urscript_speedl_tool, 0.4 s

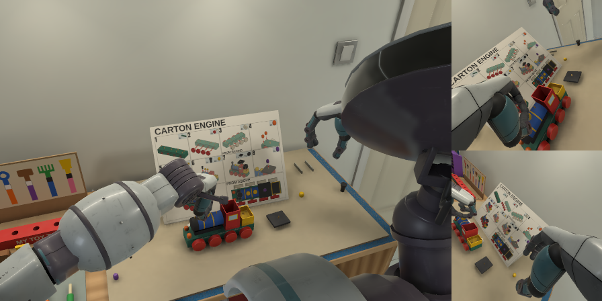R 297 568 863, -4 100 -5, -68 1 73, 60, tips 21 18 153, 34 98 155, 9 98 155. L -43 711 736, 2 100 8, -19 9 -98, 0, tips 24 -49 131, 28 -64 133, 9 -54 85. Base. Camera 822, 1 56 83, 100 -2 0

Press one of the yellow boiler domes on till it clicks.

speedl(in_tool([0.000, 0.000, 0.000, 0.00, 0.00, 0.00]), a=5) # right
rq_move(126) # right
set_thumb([0.000, 0.000, 0.000]) # right
set_index([0.000, 0.000, 0.000]) # right
set_middle([0.000, 0.000, 0.000]) # right
speedl(in_tool([0.001, -0.001, -0.044, 0.00, 0.00, 0.00]), a=5) # left
rq_move(254) # left
set_thumb([0.000, 0.000, 0.000]) # left
set_index([0.000, 0.000, 0.000]) # left
set_middle([0.000, 0.000, -0.010]) # left
set_base([0.000, 0.000, 0.000])
